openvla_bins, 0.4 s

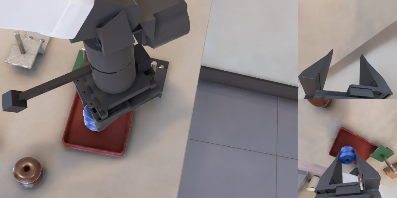R -83 26 604, 1 43 90, -51 -78 37, 38. L -307 -516 798, -7 44 89, -42 -83 37, 75. Camera 1401, 8 -46 -88

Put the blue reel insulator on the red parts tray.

129 136 143 128 128 129 96 128 128 128 128 128 128 255
